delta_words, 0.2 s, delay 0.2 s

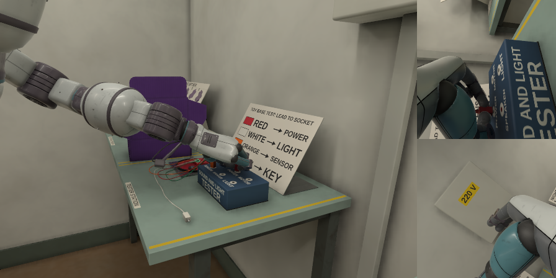R -31 -277 528, 45 9 89, 89 0 -45, 119, tips 21 -13 152, 30 130 154, 6 130 155. L 91 265 707, 55 62 56, -79 17 59, 1, tips 22 -41 133, 28 -68 136, 9 -56 78. Camera 335, 0 25 97, 100 -1 0

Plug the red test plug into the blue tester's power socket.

R right 1 away 1t500500500m500500500 L right 1 down 12 away 1 tipaway 0 close 1t505480490i504519488m500500500
